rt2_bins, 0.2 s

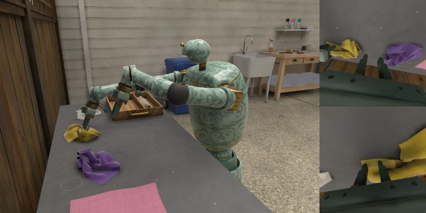R 802 -185 17, 42 0 -91, -2 100 -1, 29. L 651 58 163, 42 0 -91, 1 100 0, 29. Base. Camera 766 1106 563, -30 -89 -33, -95 32 0

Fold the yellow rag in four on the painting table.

0 128 128 128 128 128 128 188 128 128 128 128 128 128 188 128 128 128
